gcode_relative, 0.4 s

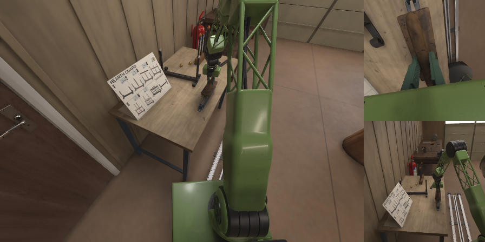R 852 -71 857, 6 -11 -99, -51 -86 7, 21. Base. Camera 15 190 1487, 62 -4 -78, -6 -100 0

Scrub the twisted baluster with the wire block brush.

G91 G1 X-68.4 Y41.3 Z1.0 A0.0 B0.0 C0.0 S0.0
